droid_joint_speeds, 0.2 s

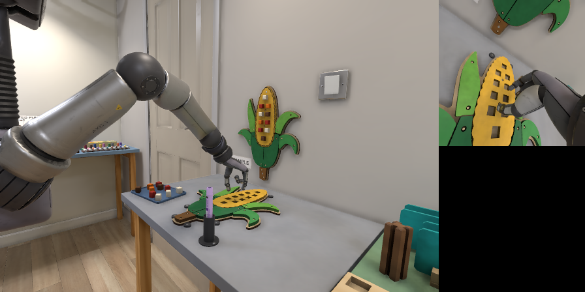R joints 138 18 22 89 -78 -40 82, 613 -171 52, 3 5 -100, 89 -45 1, 23, tips 13 14 105, 13 64 106, 5 36 62, -8 34 55. Torso joints 607. Base. Camera 99 -676 286, 65 75 -13, 76 -65 2

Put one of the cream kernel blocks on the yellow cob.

[0.46, -0.23, 0.05, 0.61, 0.05, -0.18, 0.57, 0.78, -0.002, -0.001, 0.002, 0.000, -0.016, 0.000, 0.000, 0.000, 0.009, 0.000, 0.000, 0.000, 0.000, 0.000, 0.000, 0.00]
